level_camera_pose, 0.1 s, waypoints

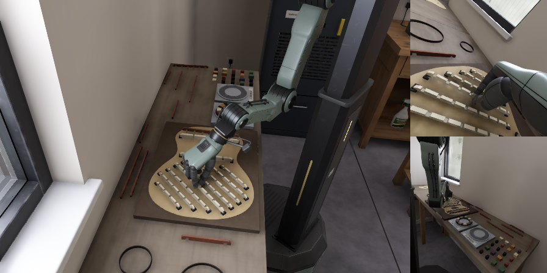R 17 817 790, -7 100 -5, -85 -9 -51, 0, tips 20 45 149, 22 65 151, 8 54 76, -14 51 68. Base. Camera 865, 3 61 79, 100 -5 0
R504704447493600495415491449000t500500500i500500500m500500500r500500500 B500500500

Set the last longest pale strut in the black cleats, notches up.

R504704447493600495415492449000t501508497i501492496r500499501
